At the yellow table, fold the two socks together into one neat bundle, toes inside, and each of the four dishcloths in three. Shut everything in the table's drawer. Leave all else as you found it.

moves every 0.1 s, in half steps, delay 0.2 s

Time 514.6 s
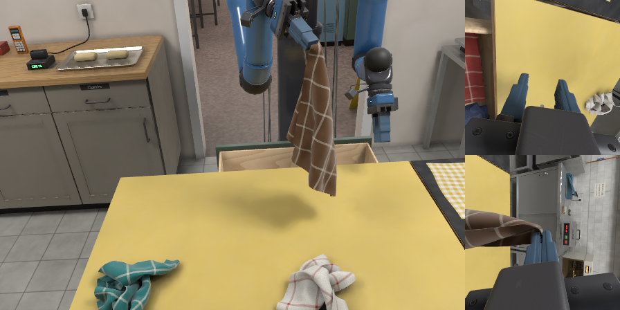C533 R535575467542540419518409464003e506625546 L593662502500585447499447415040e608641606

hold
hold
hold
hold
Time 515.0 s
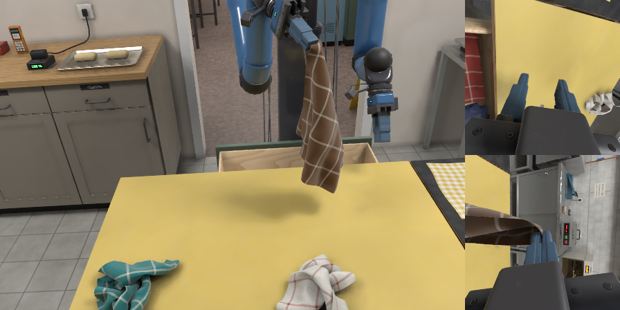C533 R535575467542540419518409464003e506625546 L593662502500585447499447415040e608641606

hold
hold
hold
hold
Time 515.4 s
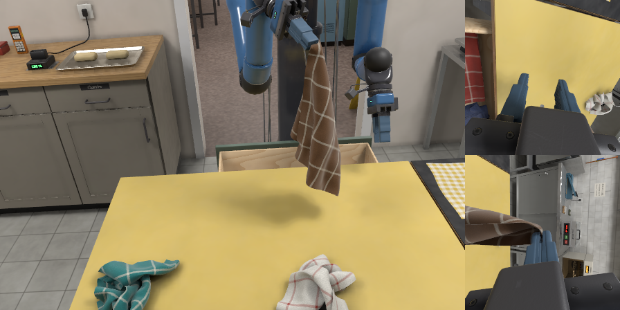C533 R535575467542540419518409464003e506625546 L593662502500585447499447415040e608641606

hold
hold
hold
hold
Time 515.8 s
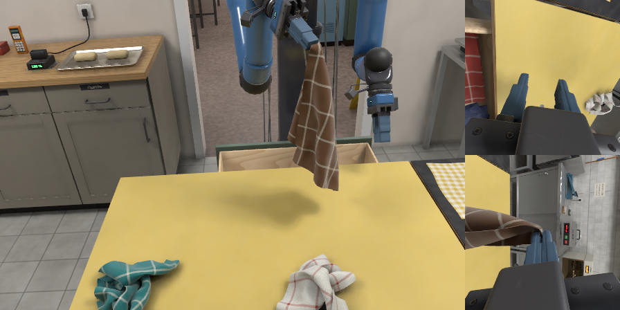C533 R535575467542540419518409464003e506625546 L593662502500585447499447415040e608641606

hold
hold
hold
hold
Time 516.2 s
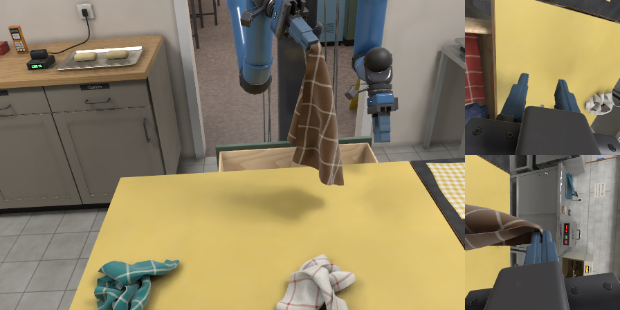C533 R535575467542540419518409464003e506625546 L593662502500585447499447415040e608641606

hold
hold
hold
hold
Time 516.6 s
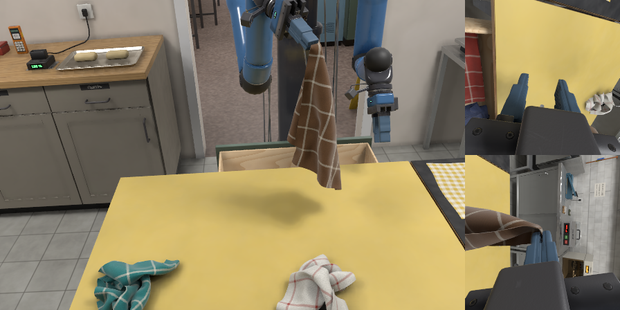C533 R535575467542540419518409464003e506625546 L593662502500585447499447415040e608641606

hold
hold
hold
hold
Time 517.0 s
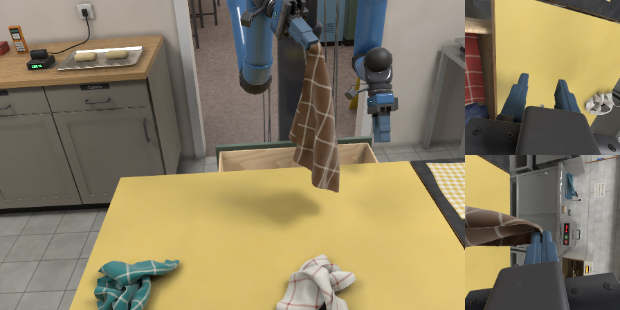C533 R535575467542540419518409464003e506625546 L593662502500585447499447415040e608641606

hold
hold
hold
hold
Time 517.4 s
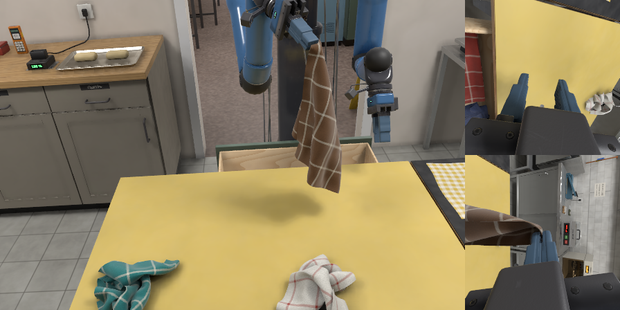C533 R535575467542540419518409464003e506625546 L593662502500585447499447415040e608641606

hold
hold
hold
hold
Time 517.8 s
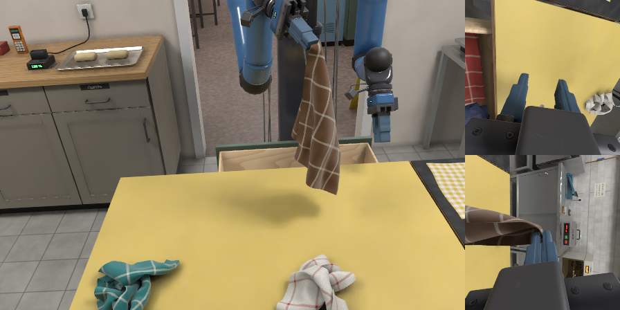C533 R535575467542540419518409464003e506625546 L593662502500585447499447415040e608641606

hold
hold
hold
hold
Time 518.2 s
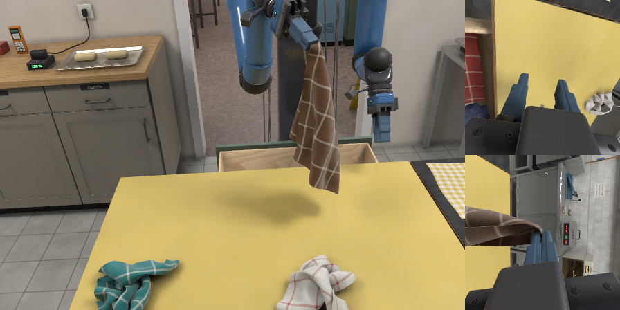C533 R535575467542540419518409464003e506625546 L593662502500585447499447415040e608641606

hold
hold
hold
hold
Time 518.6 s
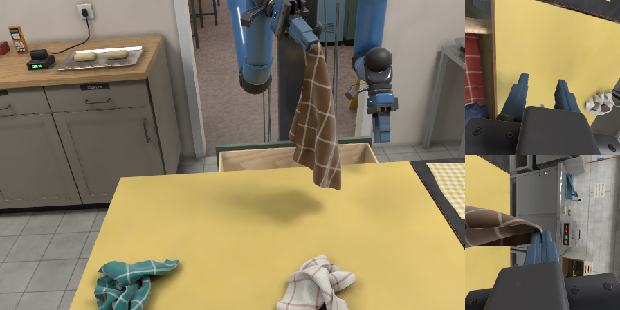C533 R535575467542540419518409464003e506625546 L593662502500585447499447415040e608641606

hold
hold
hold
hold
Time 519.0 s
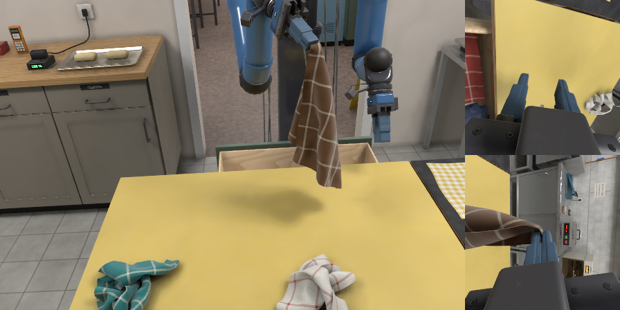C533 R535575467542540419518409464003e506625546 L593662502500585447499447415040e608641606

hold
hold
hold
hold
hold
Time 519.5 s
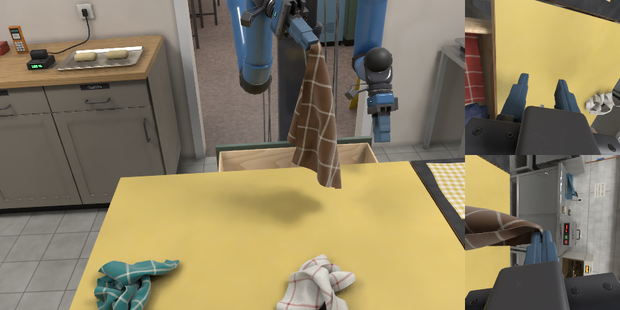C533 R535575467542540419518409464003e506625546 L593662502500585447499447415040e608641606

hold
hold
hold
hold
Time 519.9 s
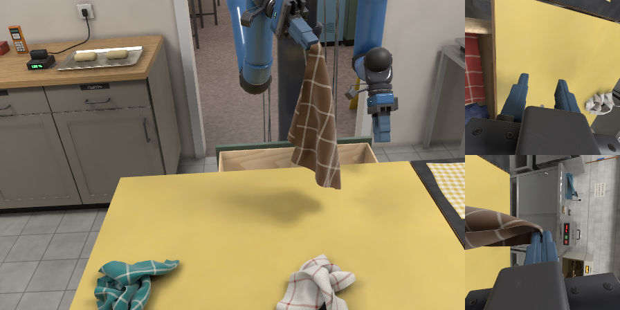C533 R535575467542540419518409464003e506625546 L593662502500585447499447415040e608641606

hold
hold
hold
hold
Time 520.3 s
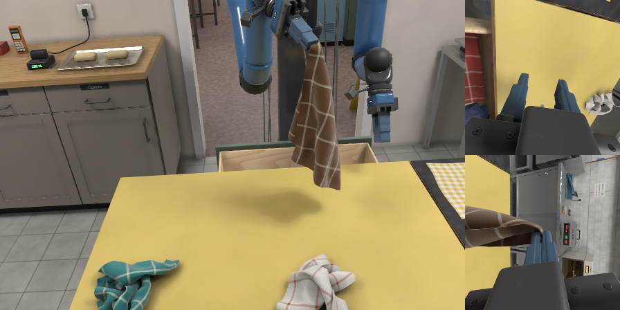C533 R535575467542540419518409464003e506625546 L593662502500585447499447415040e608641606

hold
hold
hold
hold
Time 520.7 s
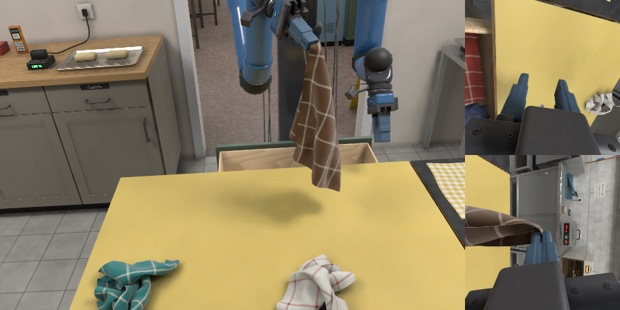C533 R535575467542540419518409464003e506625546 L593662502500585447499447415040e608641606

hold
hold
hold
L498494496500502508500
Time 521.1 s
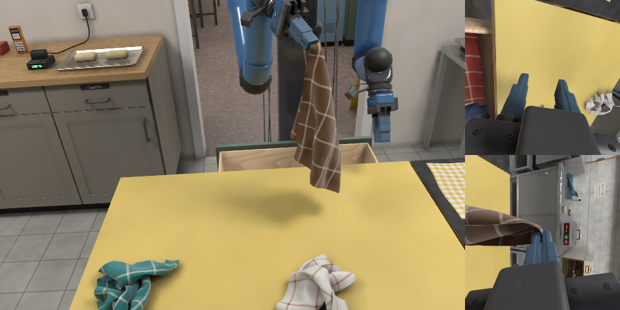C533 R535575467542540419518409464003e506625546 L593662502500585447499447415040e608641606

L494488492502502516500
L492482488506502524500
L488478486508504530497
L484474484506504532500
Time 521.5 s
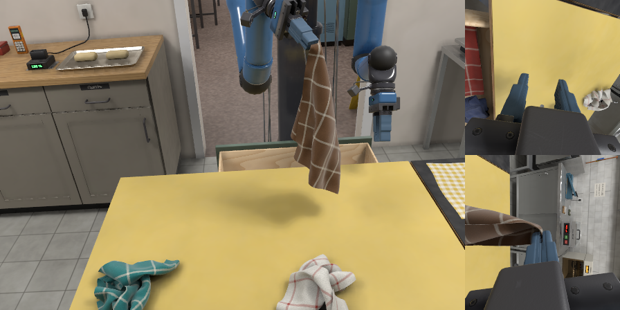C533 R535575467542540419518408464003e506625546 L592659500489586449504449414040e607641603

L480474484506504532500
L478474486508504532500
L476474486508504532500
L474474486506504532500
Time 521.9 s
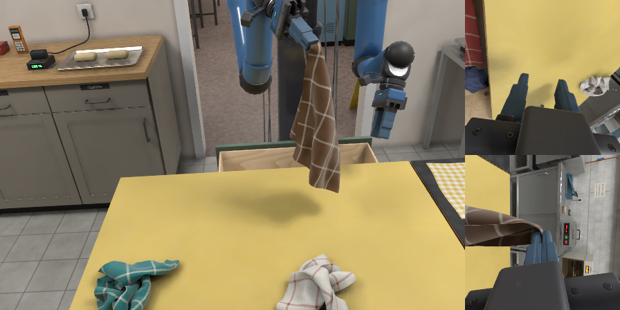C533 R535575467542540419518409464003e506625546 L588654497467583455513456411037e606641594

L474474486506504532500
L474472486506502532500
L472470486506504532497
L468470486508504532500
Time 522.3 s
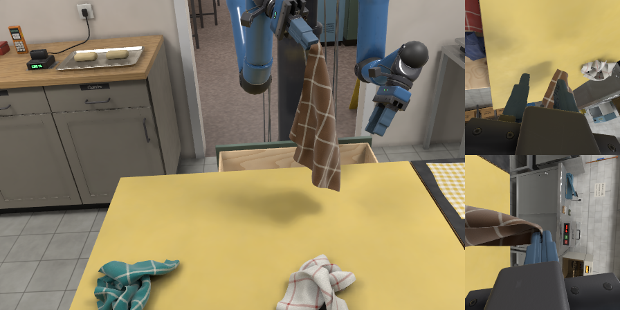C533 R535575467542540419518409464003e506625546 L582648494446574460520465408037e607641588

L468472488508504532500
L466472488506504532500
L462470488506504532500
L456470488506504532500
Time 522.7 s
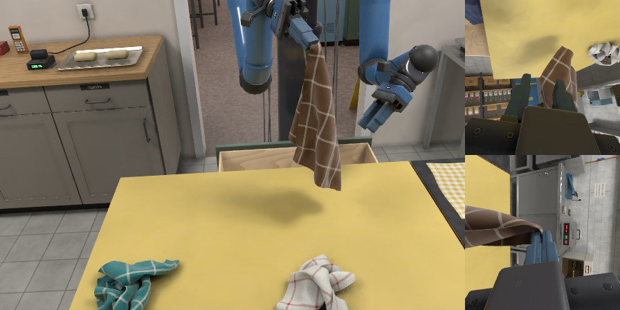C533 R535575467542540419518409464003e506625546 L576642491431563466524475406034e608640583

L452470490506504532500
L450468490506502532500
L448468488506502532500
L444468490506504532500
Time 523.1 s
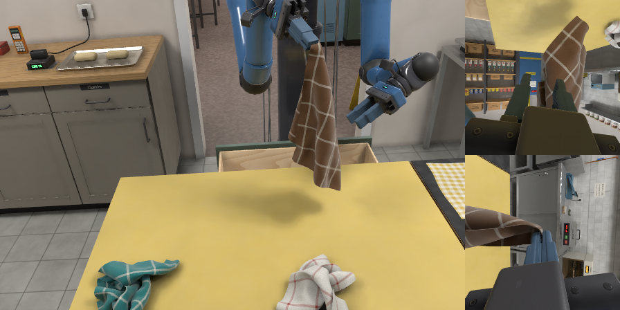C533 R536575467542540419518409464003e506625546 L565635488415544471526488404034e608640579

L446468490506504532500
L456476492506502526500
L470484496504502518500
L486490500
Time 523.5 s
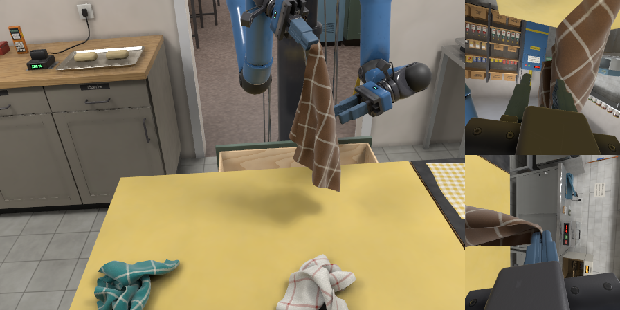C533 R535575467542540419518409464003e506625546 L554629486407526475525497403034e607639577

L496496500
hold
hold
hold
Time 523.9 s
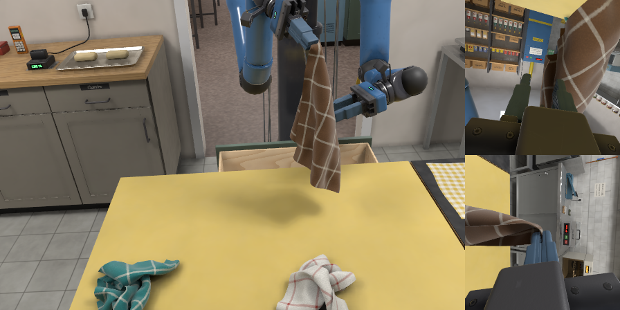C533 R536575467542540419518409464003e506625546 L551627486405521476525500403034e606639576

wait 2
L494502498
L486506496500500500497
L480508494
L476510492
L474510492
